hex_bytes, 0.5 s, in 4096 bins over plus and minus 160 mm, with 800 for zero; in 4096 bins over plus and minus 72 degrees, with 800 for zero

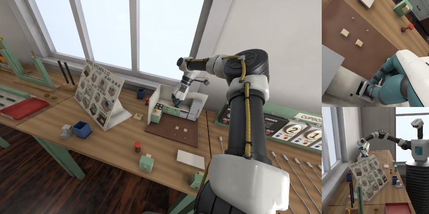R 157 386 556, -7 95 31, -39 26 -88, 0, tips 15 40 124, 16 54 126, 7 45 64, -10 42 57, -22 41 52. Base. Head -45 30. Camera 503, 8 61 79, 99 -13 0

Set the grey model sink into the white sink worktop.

805807808800800800FFF800800800800800800800800800800800800800800800800800800800800
